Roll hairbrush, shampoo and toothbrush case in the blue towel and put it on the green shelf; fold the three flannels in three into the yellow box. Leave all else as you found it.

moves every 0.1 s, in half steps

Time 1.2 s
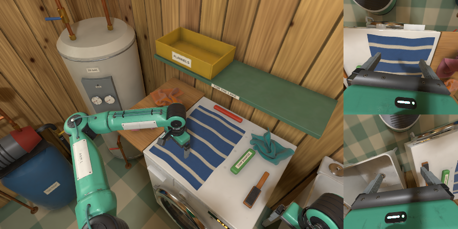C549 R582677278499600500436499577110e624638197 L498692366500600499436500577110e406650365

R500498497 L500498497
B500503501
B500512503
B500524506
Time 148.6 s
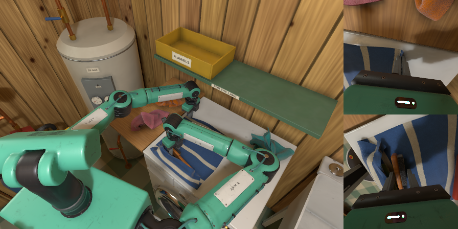C549 R496721381500600500577500564033e570663327 L519727441500600500566500575002e435656402

R497498500500500500497
hold
R498498499498500499497
hold
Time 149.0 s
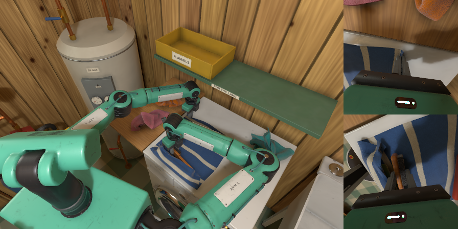C549 R496721381500600500577500564028e570663328 L519727441500600500566500575002e435656402

R498498499501500498497
hold
R498498499500500500500
hold
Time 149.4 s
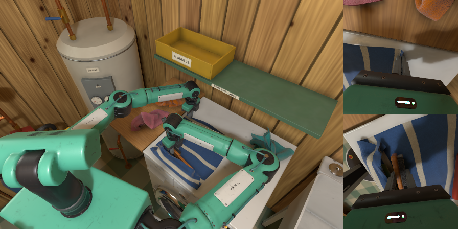C549 R496721381500600500577500564028e570663328 L519727441500600500566500575002e435656402

hold
R505492507500494500500
R514486517500486500500
R524484528500486500500
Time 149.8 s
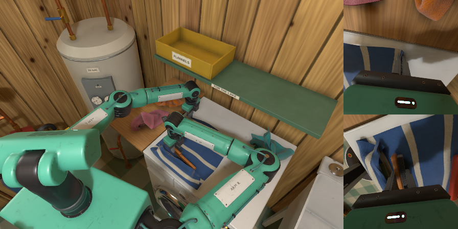C549 R498720383500600500574500568028e570662327 L519727441500600500566500575002e435656402

R533484532500488500500
R537488536500490500500
R536494535500490500500
R525502526501492498500
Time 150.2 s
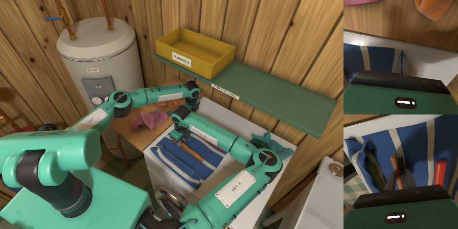C549 R506718391500600500568501574028e571661326 L519727441500600500566500575002e435656402

R514506514501496498500
R503504505
R499500502
hold
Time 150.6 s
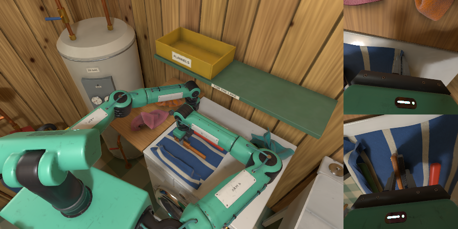C549 R508719393500600500566500575028e571661326 L519727441500600500566500575002e435655402

R498498499
hold
R498500499
R497504500
R497506500
R497506497
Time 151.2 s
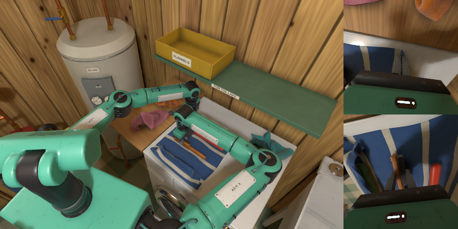C549 R508720393500600500566500575028e571662326 L519727441500600500566500575002e435656402

R497504497
R498504499
R498506499
R498498499
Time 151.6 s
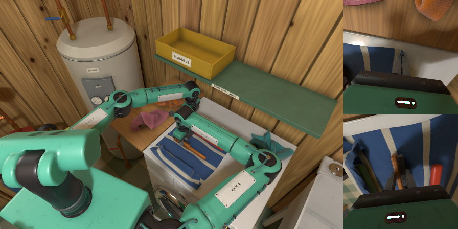C549 R508721393500600500566500575028e571662326 L519727441500600500566500575002e435656402

hold
hold
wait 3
R496498499500500500515
hold
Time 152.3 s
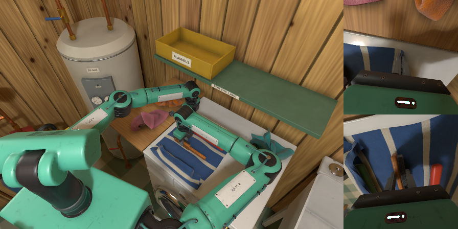C549 R508721393500600500566500575031e571662326 L519727441500600500566500575002e435656402

hold
R498498499
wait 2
R498486499500498500500
R500472497
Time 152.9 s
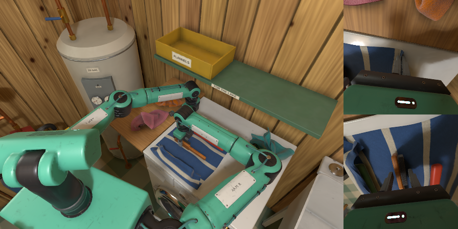C549 R508720393500600500566500575043e571662326 L519727441500600500566500575002e435656402

R503464490
R505464481
R507476467
R504490454
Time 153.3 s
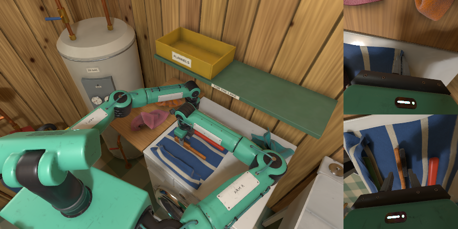C549 R509714389500600500566500575043e574659323 L519727441500600500566500575002e435656402

R501496449
R497498451
R494508454
R489518457499500502503
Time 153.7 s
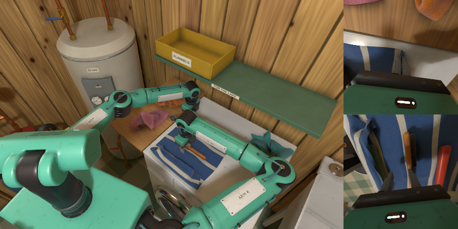C549 R510714378500600501566500575043e578659316 L519727441500600500566500575002e435656402

R480518458
R474512460500500500505
R469504462
R465500461498500499506
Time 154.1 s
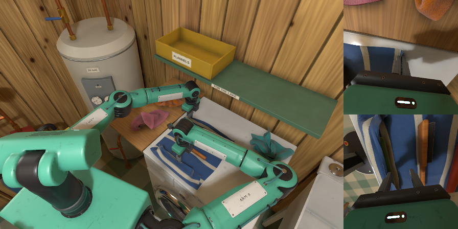C549 R505717369500600500566500575051e579662314 L519727441500600500566500575002e435656402

R465498461
R467502462500500500506e499500504
R476512470
R484522479
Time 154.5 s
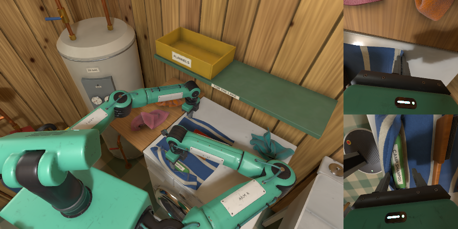C549 R499718362500600500566500575063e578662315 L519727441500600500566500575002e435656402

R492524488
R498518496
R500510500
hold
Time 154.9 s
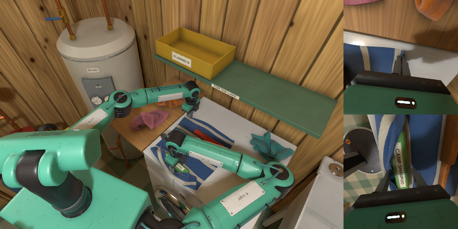C549 R498723360500600500566500575063e578665315 L519727441500600500566500575002e436656402

hold
hold
R498498499500500500497
hold
hold
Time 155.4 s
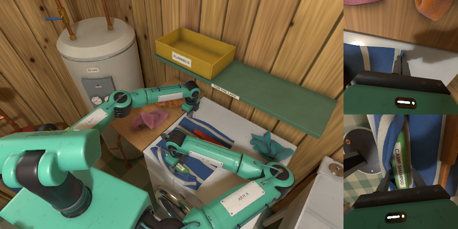C549 R498723360500600500566500575060e578665315 L519727441500600500566500575002e435656402

R496498499500500500497
hold
R497498500500500500497
hold
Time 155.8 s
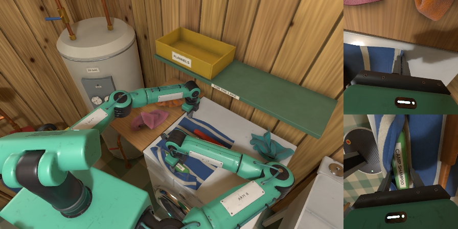C549 R498723360500600500566500575054e578665315 L519727441500600500566500575002e435656402

R498498499500500500497
hold
R498498499500500500497
hold
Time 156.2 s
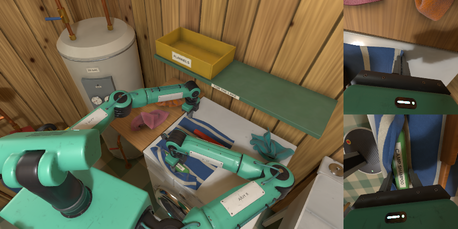C549 R498723360499600500566501575048e578665315 L519727441500600500566500575002e435656402

R497500500500500500497
hold
R497498497501500498497
hold
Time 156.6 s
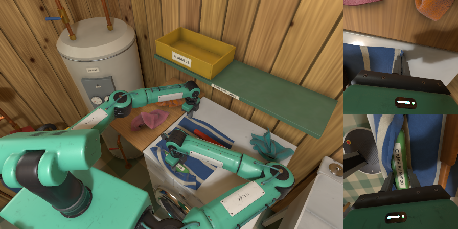C549 R498723360500600500566500575042e578665315 L519727441500600500566500575002e435656402

R497498500500500500497
R497498500
hold
hold
hold
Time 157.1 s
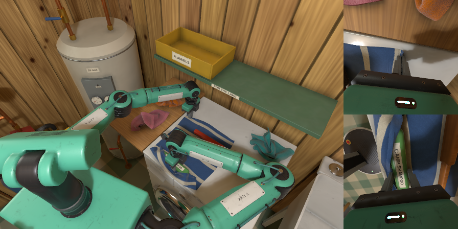C549 R498723360499600500566500575040e578665315 L519727441500600500566500575002e435656402

R509496510
R521494525
R532486537498500499497
R536476541
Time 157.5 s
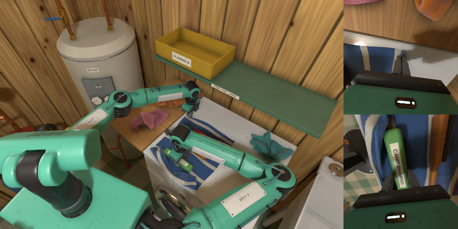C549 R503722365500600499566501575040e578664314 L519727441500600500566500575002e435656402

R535464539501500498500
R533456535
R533460535
R536470541
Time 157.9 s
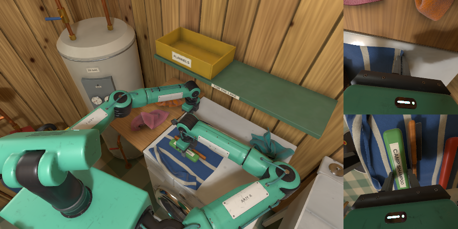C549 R512713375500600500566500575040e579660313 L519727441500600500566500575002e435656402

R538480545e499484504
R541486547
R543492546
R541500545
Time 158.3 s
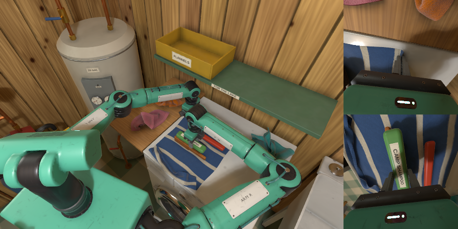C549 R521711385500600500566500575040e579657314 L519727441500600500566500575002e435656402

R533520535
R522538524
R509538510
R502528501
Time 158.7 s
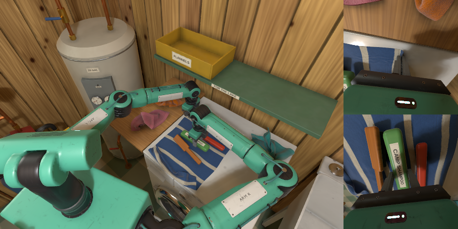C549 R526719390500600500566500575040e578661315 L519727441500600500566500575002e435656402

R497514497
hold
hold
hold
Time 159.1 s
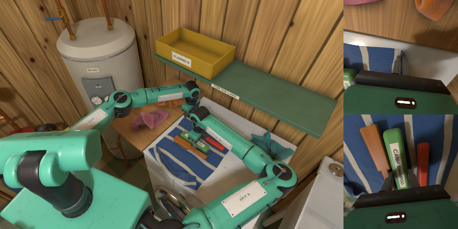C549 R526720390500600500566500575040e579662315 L519727441500600500566500575002e435656402

hold
hold
R496494499
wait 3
R498500499
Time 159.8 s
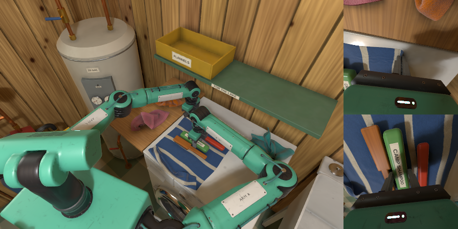C549 R526720390500600500566500575040e578661315 L519727441500600500566500575002e435656402

R498502499
R498504499
R498504499
R498504499
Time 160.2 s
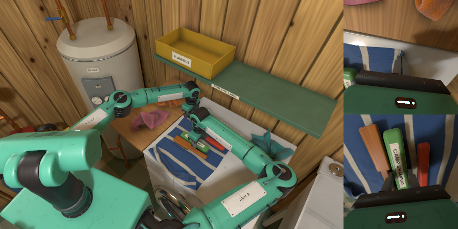C549 R526721390500600500566500575040e578662314 L519727441500600500566500575002e435656402

R497506500
R497506500
R497504497
R497504497
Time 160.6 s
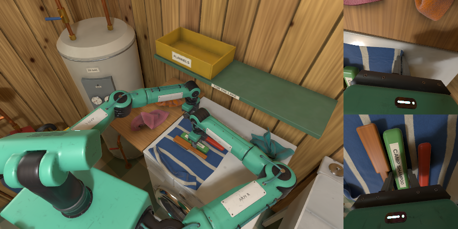C549 R526723390500600500566500575040e578663315 L519727441500600500566500575002e435656402

R498504499500502500500
R498496499500500500500
hold
hold
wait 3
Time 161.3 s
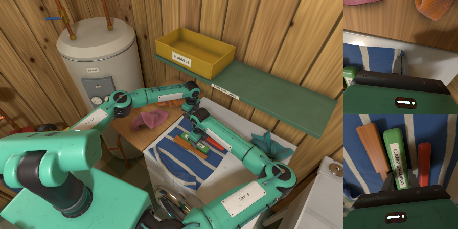C549 R526723390500600500566500575040e578663315 L519727441500600500566500575002e435656402

R497498500500502500506
hold
hold
R497498497
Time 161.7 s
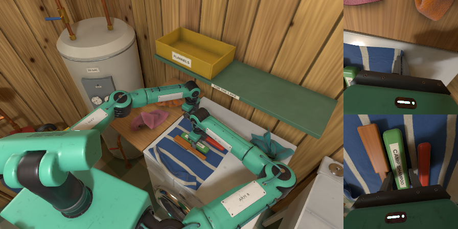C549 R526723390500600500567500575046e578663315 L519727441500600500566500575002e435656402

hold
hold
hold
R498478499
R504460501
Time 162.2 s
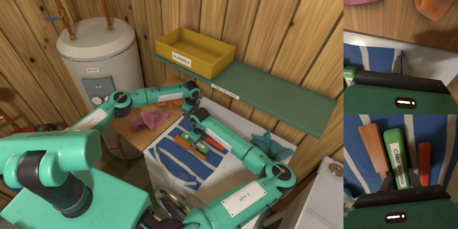C549 R526722390500600500567500575046e578662315 L519727441500600500566500575002e435656402

R524460509500498500500
R547474518
R562490523
R563502524500500500497
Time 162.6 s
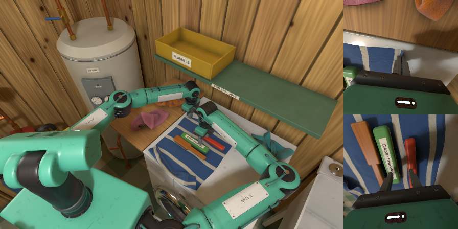C549 R535716393500600500566500575046e580660313 L519727441500600500566500575002e435656402

R547512521
R525516513
R509510505
hold
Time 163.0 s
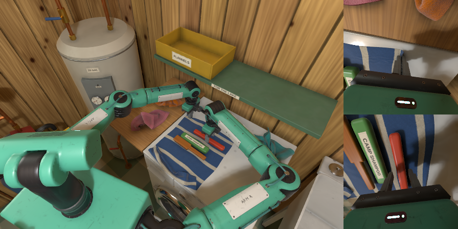C549 R543719397500600500566500575043e580661312 L519727441500600500566500575002e435656402

hold
hold
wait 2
R498504499
R498512499
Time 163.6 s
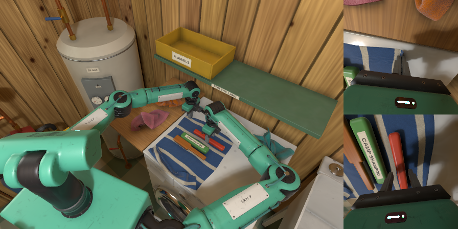C549 R543720397500600500566500575043e580661312 L519727441500600500566500575002e435656402

R497518500500502500500
R497522500
R497518500
R498510499
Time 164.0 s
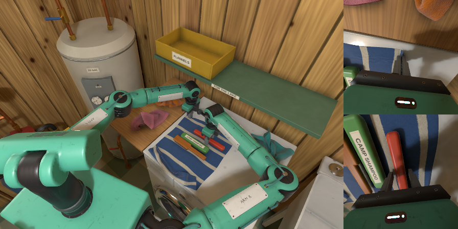C549 R543724397500600500567500575043e579663312 L519727441500600500566500575002e435656402

R498504499
hold
hold
R497496500
R497496500500500500497
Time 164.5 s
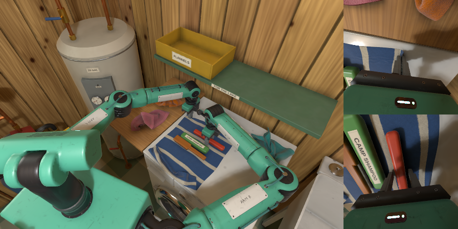C549 R543725397500600500566500575043e579664312 L519727441500600500566500575002e435656402

hold
R498498499500500500497
hold
R497498500501500498497
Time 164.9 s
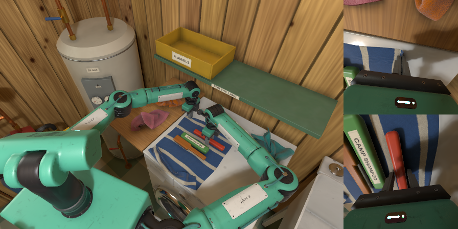C549 R543724397500600500567500575037e579664312 L519727441500600500566500575002e435656402

hold
R496498499500500500497
hold
R498498499500500500497
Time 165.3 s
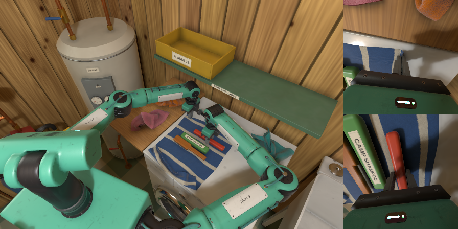C549 R543725397500600500567500575031e579664312 L519727441500600500566500575002e435656402

hold
R498496499500500500497
hold
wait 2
R496482499
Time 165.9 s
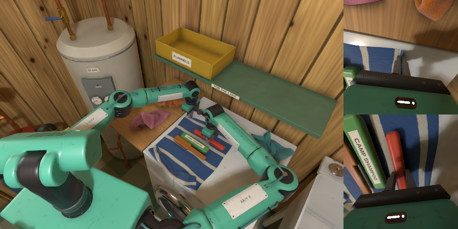C549 R543724397500600500566500575027e579664312 L519727441500600500566500575002e435656402

R491464498
R481452495
R467450493
R452460492
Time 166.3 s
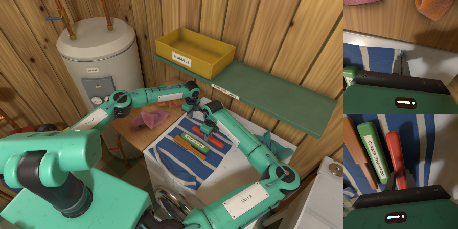C549 R539716396500600500566500575027e579660313 L519727441500600500566500575002e435656402

R439474489
R435490485e489490522
R440498481e492494516
R454504483e494508511
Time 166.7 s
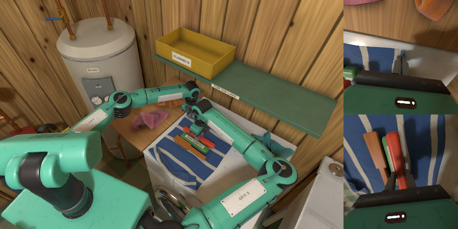C549 R526713393500600500566500575027e578658317 L519727441500600500566500575002e435656402

R471510489e494508511
R485508493e496506505
hold
R498498499 L497498497
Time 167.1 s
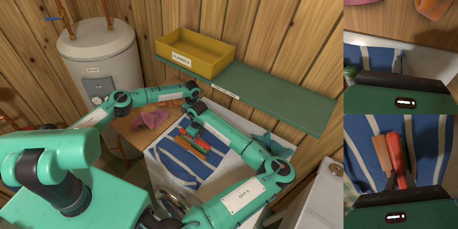C549 R523714392500600500566500575027e577659317 L519727441500600500566500575002e436655402

hold
hold
R498498499
R498502499
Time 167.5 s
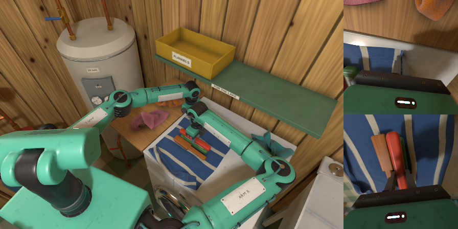C549 R523715391500600500566500575027e577659317 L519727441500600500566500575002e435655402

R497506500
R497506500
R497504497501498498500
R497504497
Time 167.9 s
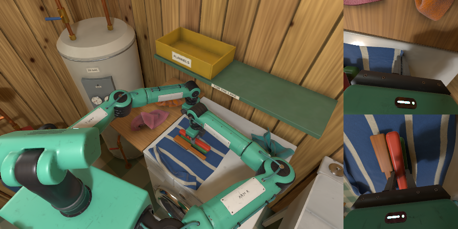C549 R523716391500600500566500575027e577660317 L519727441500600500566500575002e435655402

R498506499
R498506499
R498506499
R498504499
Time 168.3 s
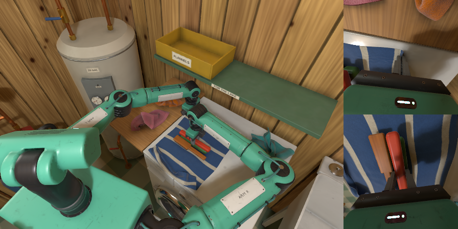C549 R523718391500600500566499575027e577661317 L519727441500600500566500575002e435655402

R498502499
hold
R498498499
R497498500
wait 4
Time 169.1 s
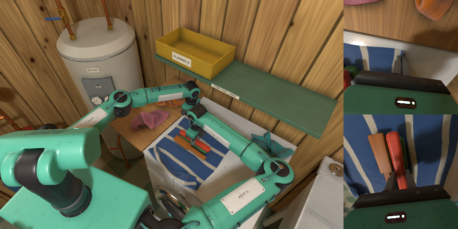C549 R523718392500600500566500575027e577661317 L519727441500600500566500575002e435655402

R497498497500500500513
hold
hold
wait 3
R497476500
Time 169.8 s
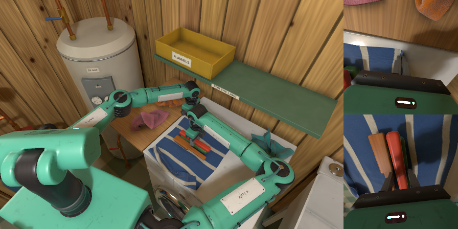C549 R523718391500600500566500575040e577661317 L519727441500600500566500575002e435655402

R503456500
R528460497504502495500
R559478495506502492497
R579490493508500494500
